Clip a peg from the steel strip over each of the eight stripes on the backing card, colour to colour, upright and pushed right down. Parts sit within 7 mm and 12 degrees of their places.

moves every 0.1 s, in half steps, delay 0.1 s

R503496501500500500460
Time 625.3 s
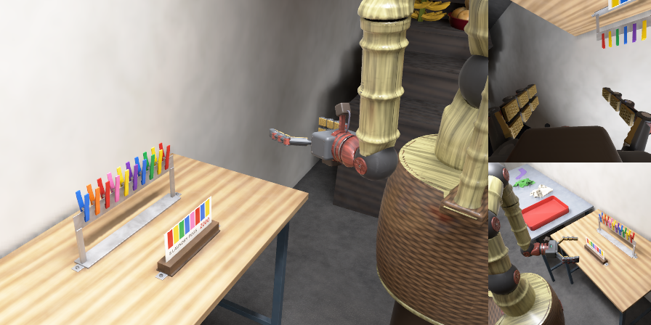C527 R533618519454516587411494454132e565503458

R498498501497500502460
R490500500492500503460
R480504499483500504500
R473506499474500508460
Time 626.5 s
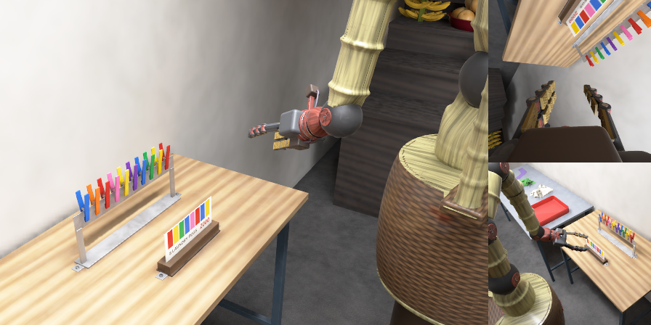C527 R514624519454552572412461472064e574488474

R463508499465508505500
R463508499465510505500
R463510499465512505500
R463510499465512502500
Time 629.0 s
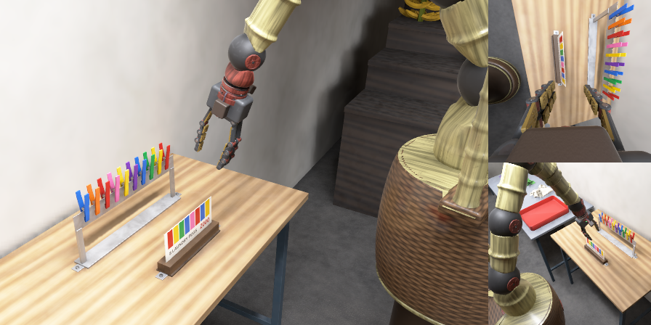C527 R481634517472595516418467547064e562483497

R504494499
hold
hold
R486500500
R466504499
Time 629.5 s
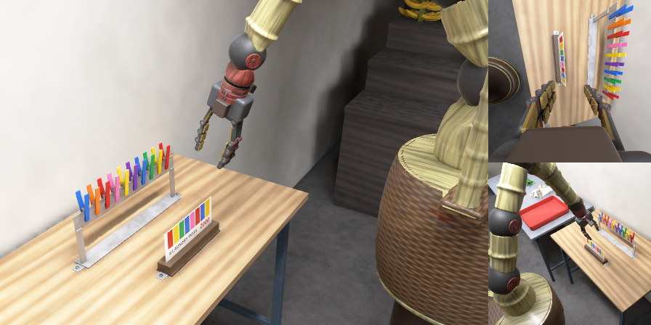C527 R481634517472594516418467546064e562483497

R437510499
R414514498
R397516497
R392516498
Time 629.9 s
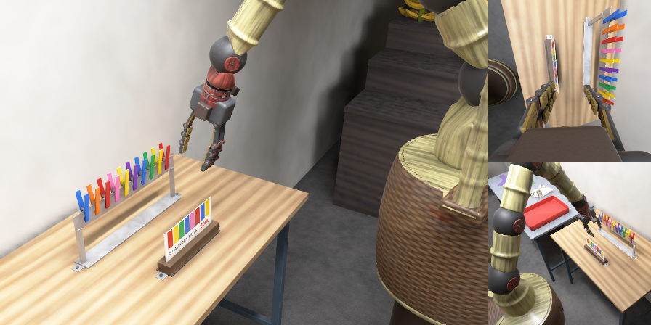C527 R468636517472595516418468547064e554489497

R393516500
R392514501501500504500
R391514499
R392514498
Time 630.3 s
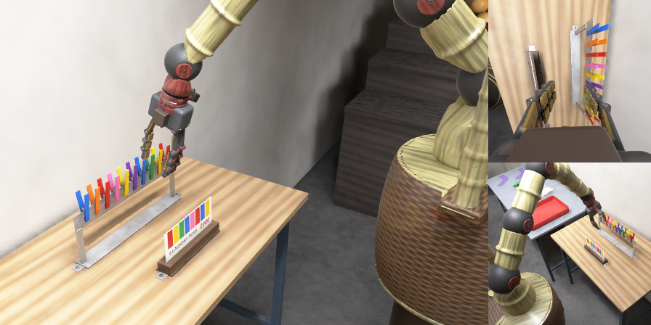C527 R444641517472595516418468547064e541502497

R395514499
R405518499501500504500
R431530501
R458542502
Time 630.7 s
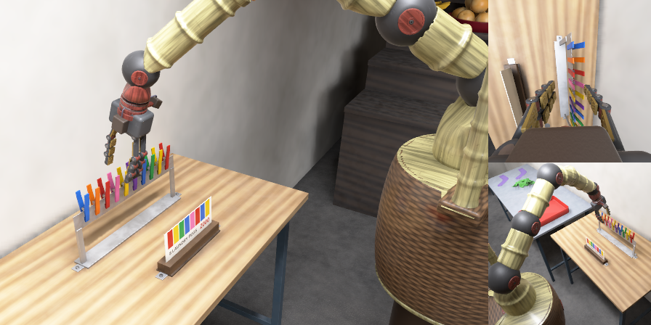C527 R422646517472595516418467547064e529520497

R484544501
R498536501502500503500
R504520499
hold
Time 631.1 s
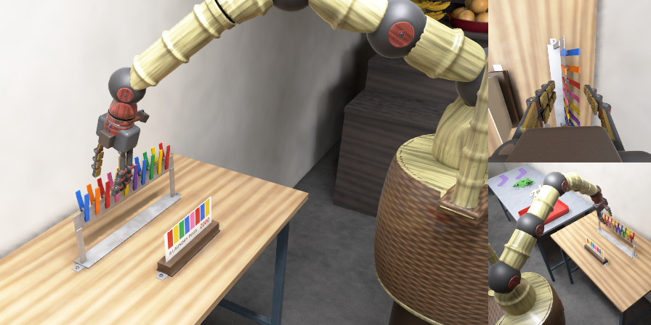C527 R415655517471594517418466547064e524530497

R503496501
hold
hold
R503496501500500500460
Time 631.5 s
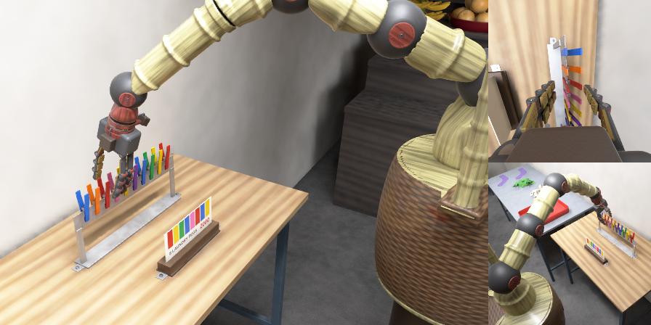C527 R415656517470594517418466546064e524531497

R504496499500500500460
R504494499500500500460
hold
R503494501500500500460
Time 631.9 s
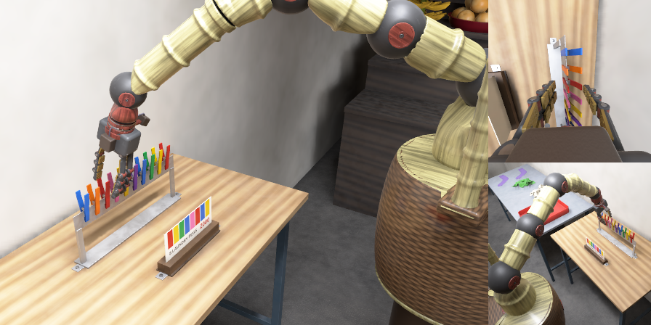C527 R415656517470594517418466546057e524531496

R504496502500500500460
R506498501500500500460
R507500500500500500462
hold
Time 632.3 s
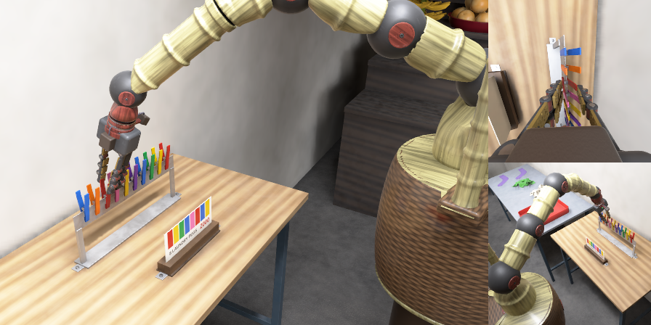C527 R415656517470594517418466546030e524531497

hold
hold
hold
hold
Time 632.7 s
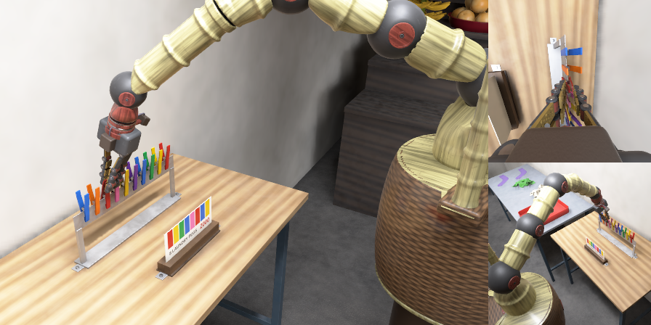C527 R415656517471594517418466546014e524531497

hold
R504488499
R508474497
R511454495
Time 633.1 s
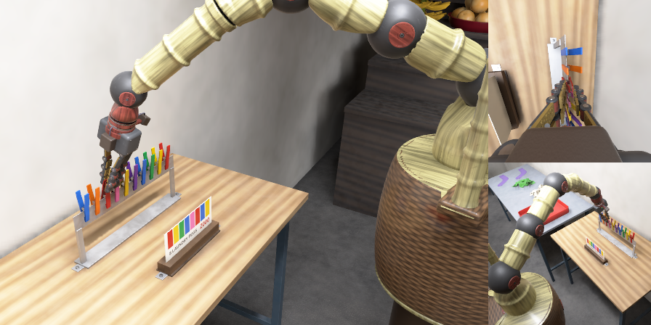C527 R416656517470594517418466546014e524530497

R516436492
R527436486
R539452479
R555474470499500498500
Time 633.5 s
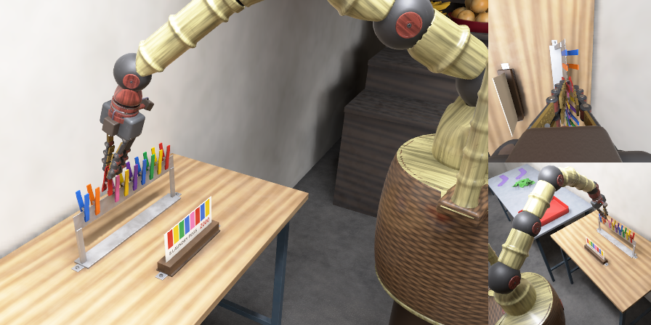C527 R419644514470594517418465546014e528521495

R573490462498502497500
R587500458
R596504457498500497500
R596510457
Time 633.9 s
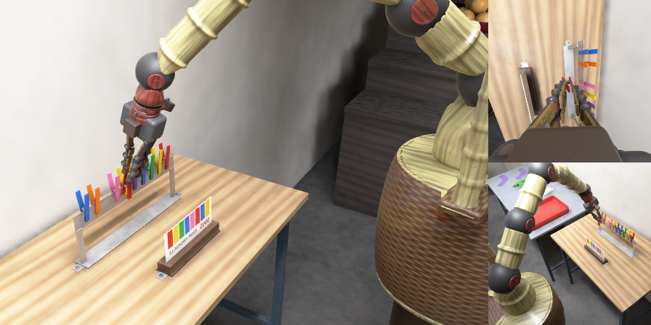C527 R435643506471594517418466547014e535509492

R592518457498500497500
R586528459499500496500
R577538460499500496500
R562536467
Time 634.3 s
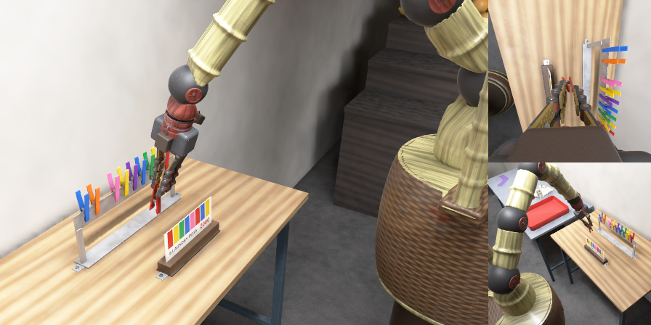C527 R454648497473595516418468547014e541502487

R543526478499500498500
R527512489
R514504495
hold
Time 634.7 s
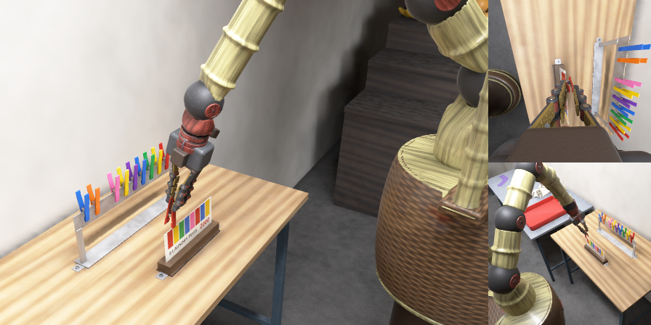C527 R461654493474595515417470547014e542502484

hold
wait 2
R503510501
R499528503
R498544504
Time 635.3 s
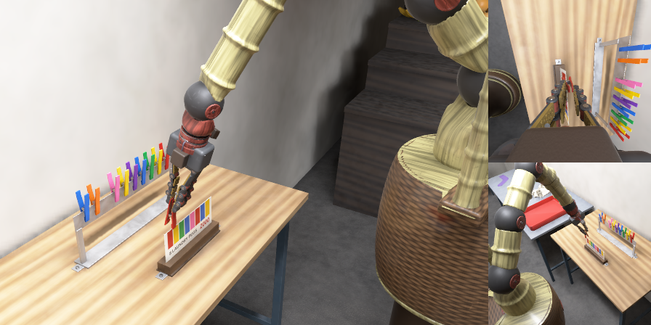C527 R461654492474595515417470547014e542502484

R495548503
R497538502
R503522501
R503506501
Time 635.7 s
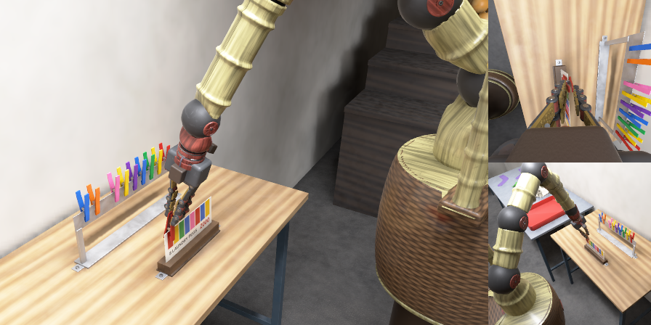C527 R460665493474595515417470547014e536510484

hold
R506502501499500498500
hold
hold
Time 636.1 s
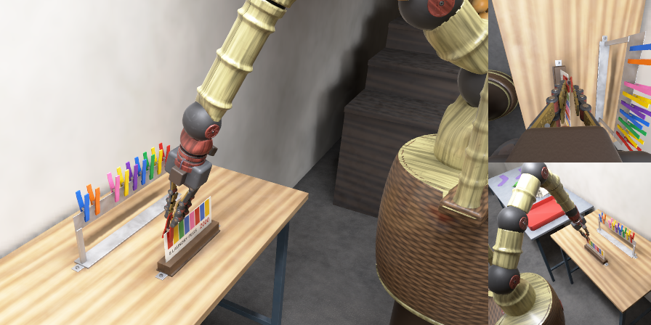C527 R459665493473595515417469547014e536511484

R504496499500500500500
hold
hold
hold
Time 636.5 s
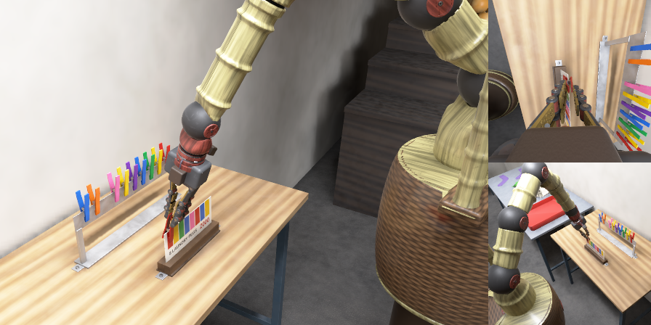C527 R459665493474595515417470547014e536510484

R503496501500500500540
R503496501500500500540
R503496501500500500540
R504498499501500502540
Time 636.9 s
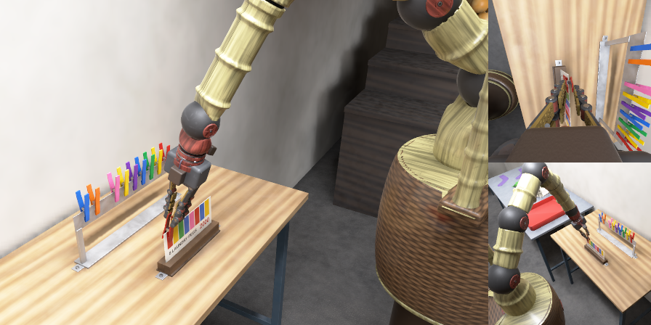C527 R459665493474595515417470547023e536510484

R501496502499500503536
hold
hold
hold
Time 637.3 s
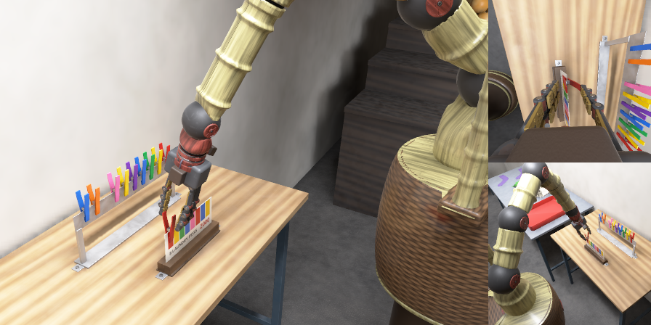C527 R459665493474595514417470547051e536510485

hold
hold
hold
R504488499
R504474499
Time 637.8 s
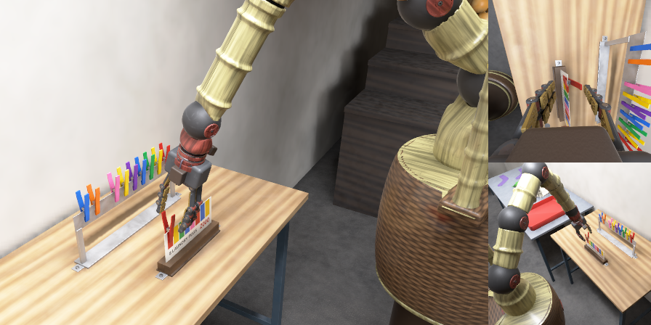C527 R459665493473595514417470547064e536510485

R502452503
R498436508
R486440522
R468456539
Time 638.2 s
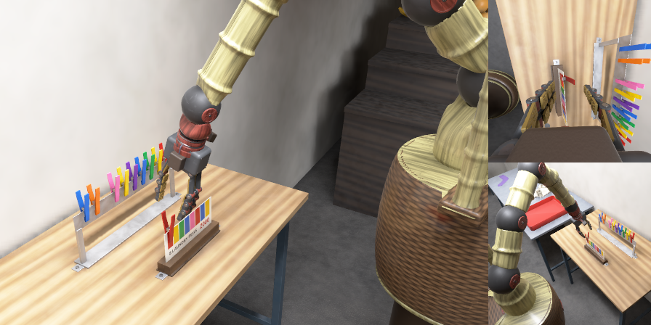C527 R459655494473595515417469547064e540504485

R451474555
R438482569501500502500
R434486577502500503500
R433484579
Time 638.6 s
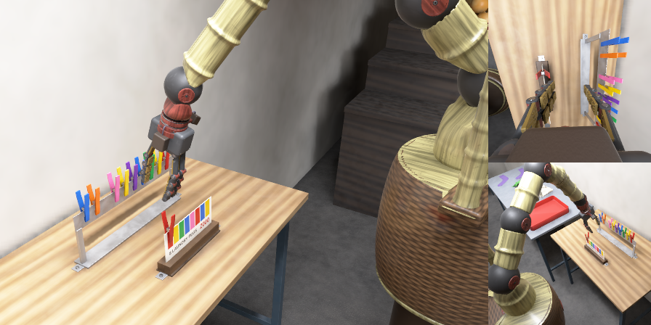C527 R447650507473595515417469547064e539506491

R435482578502500503500
R435482575
R441486569503502505500
R449494561
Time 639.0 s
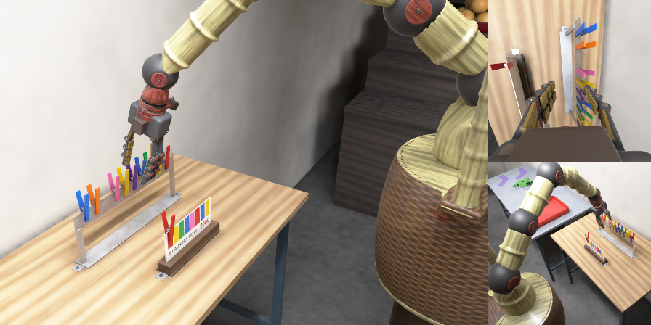C527 R432648524472595516418468547064e534513500

R463510542
R479530526
R492538513
R499534503
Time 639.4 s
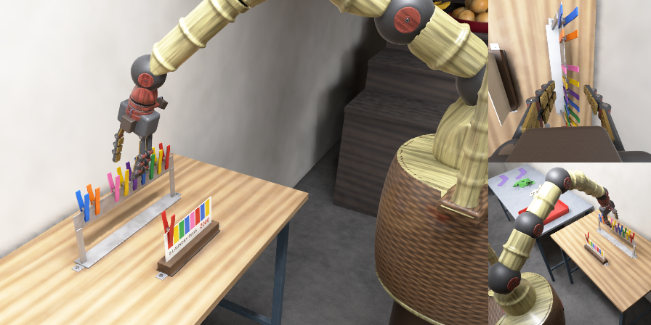C527 R425652532471594517418467547064e529522505

R504520499
hold
R504496499
hold
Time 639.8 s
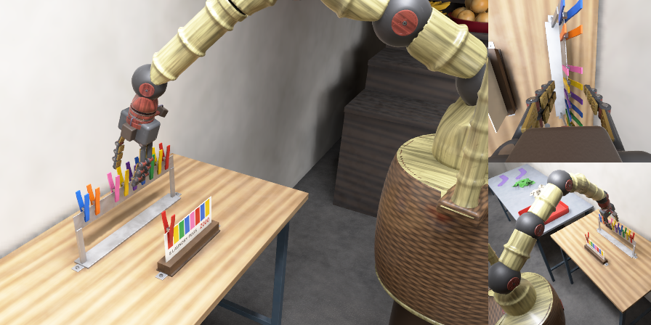C527 R424656532471594517419466547064e528525505

hold
R503496501500500500460
R503496501500500500460
R503496501500500500460
hold
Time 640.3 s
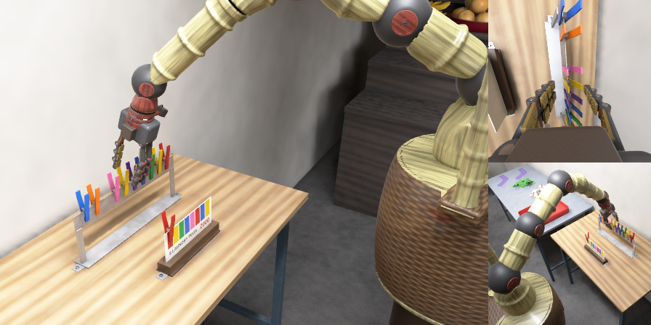C527 R424656532471594517419466547064e528526505

hold
R504496499501500502460
R504496499501500502460
R506496498500500500460
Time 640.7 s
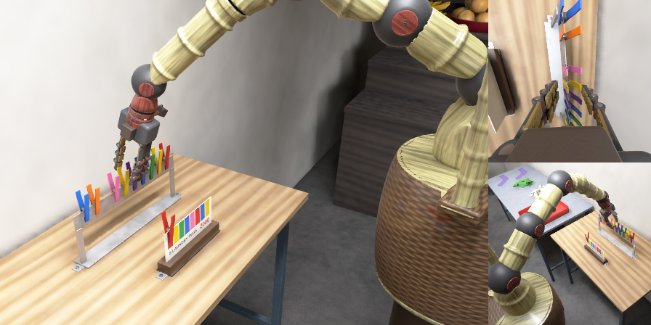C527 R424656532470594517419466547047e528525505

R504496499500500500461
hold
hold
hold
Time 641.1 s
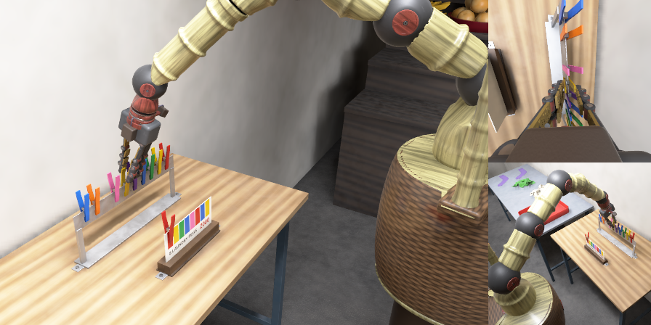C527 R425657532470594517419466547021e528525505

hold
hold
R504490499
R508476497
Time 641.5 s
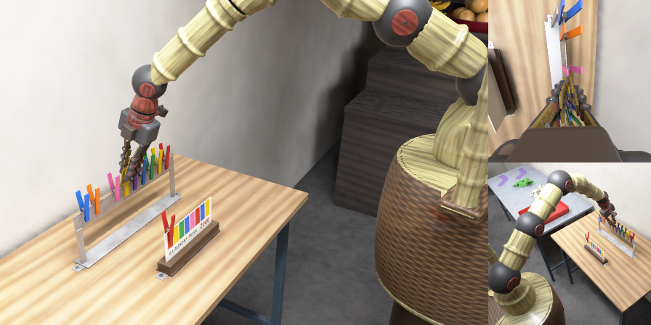C527 R424656532470594517419466547014e528525505

R511458495
R516440492
R525436488499500498500
R538450481
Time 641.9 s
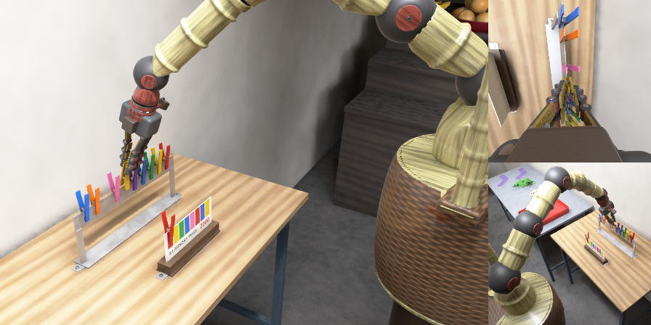C527 R426649531470594517419465547014e531519504

R554472469
R567490452499500498500
R573496436498500497500
R572504425
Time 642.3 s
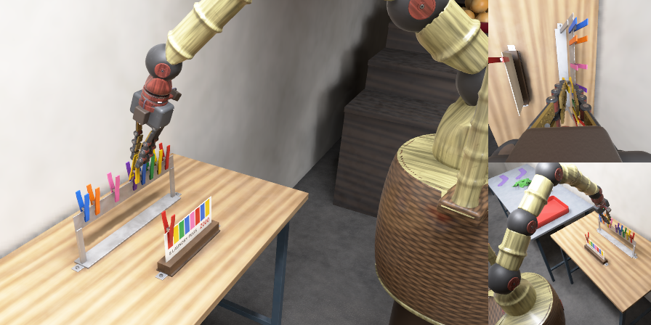C527 R436643524470594517419466547014e537508500

R567510421499500496500
R567518421
R568524430498498497500
R569534446
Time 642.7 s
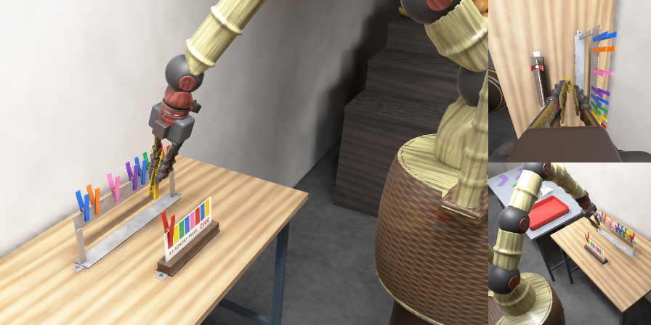C527 R450645508472595516418468547014e542502492

R563536462498500497500
R550530474
R530516484
R515506494
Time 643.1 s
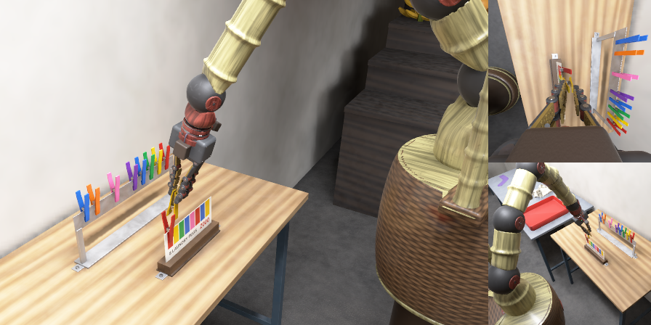C527 R462653498474595515417470547014e544501487

hold
R504496499
hold
hold
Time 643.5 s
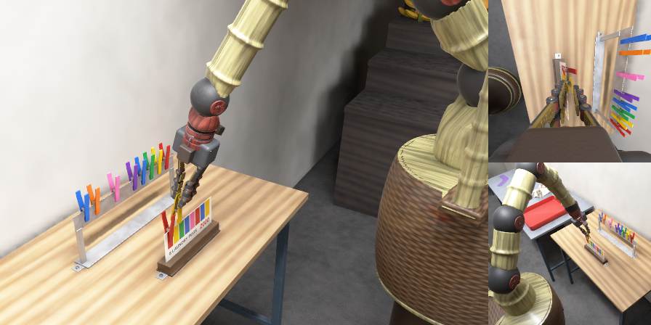C527 R464654497474595515417470547014e544501487

hold
R501512502
R499528503
R498544504
R495546503
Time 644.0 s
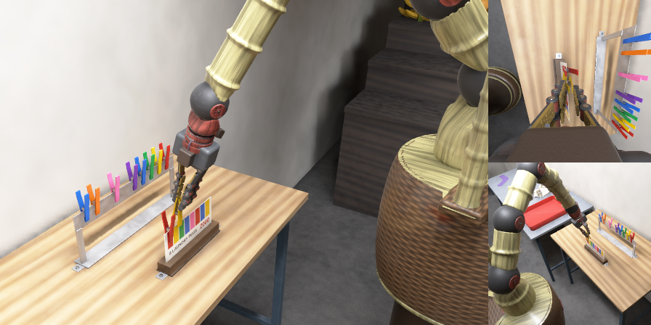C527 R464657498474596515417470547014e542504487

R499538503
R501522502
hold
hold
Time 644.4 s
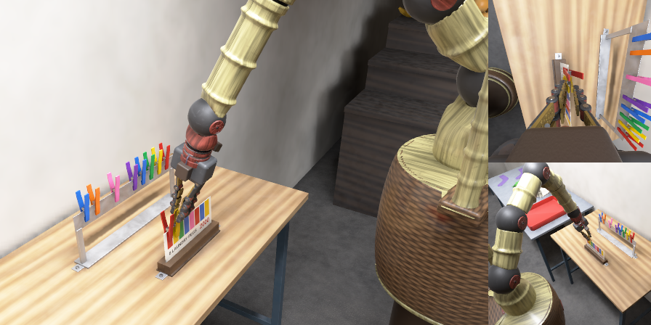C527 R462665498474595515417470547014e538510487

R503504501
R503504501500500500500
hold
hold
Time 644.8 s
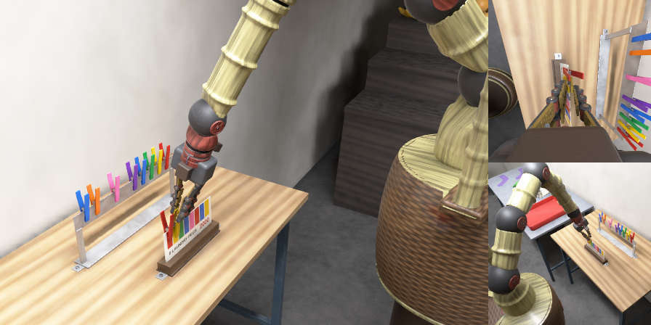C527 R462665498474595515417470547014e538510487

R503496501
hold
R503498501
hold
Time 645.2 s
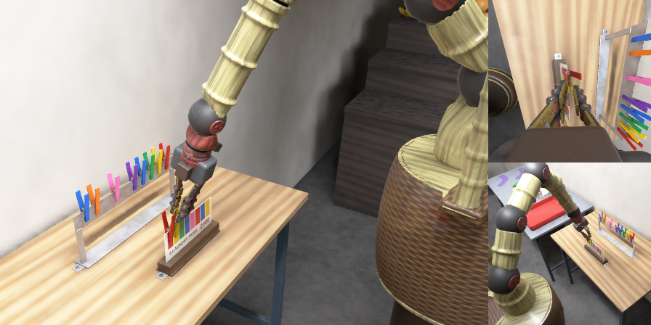C527 R462665498474595515417470547014e538510488

hold
R504496499
hold
hold
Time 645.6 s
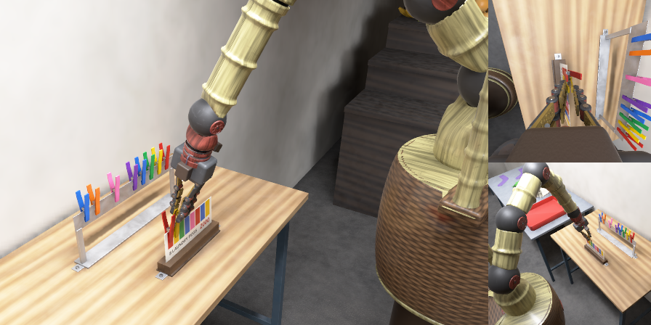C527 R462665498474595515417470547014e538510487

hold
hold
R504496499500500500540
R504496499500500500540
R503496501500500500540
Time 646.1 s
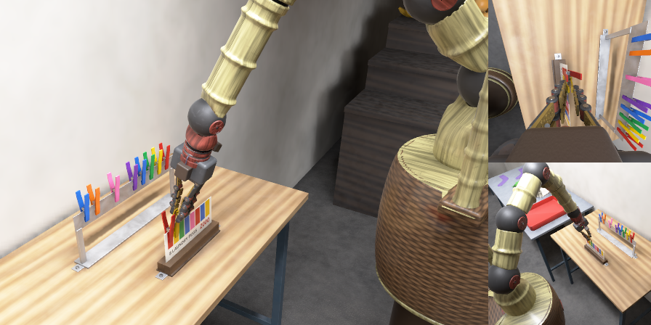C527 R462665498474595515417470547014e538510487

R503496501501500502540
R503496501501500502540
R503496501498500501540
hold
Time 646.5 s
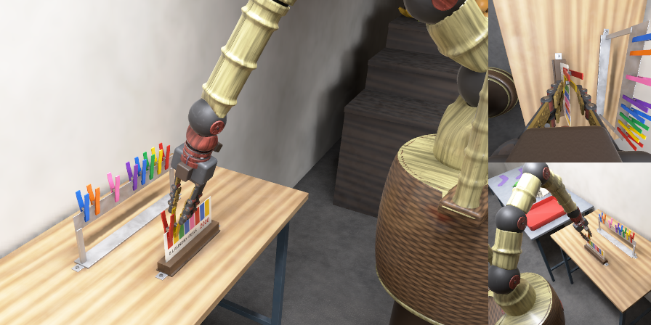C527 R462665498474595515417470547031e538510487

hold
R504496499501500502500
hold
hold
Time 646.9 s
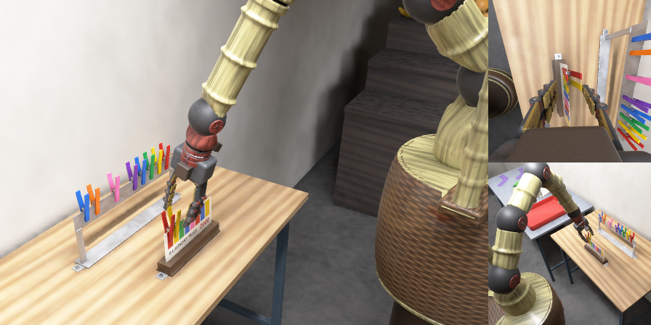C527 R462665498474595515417470547061e538510488

hold
R503492501
R506480501
R507462503
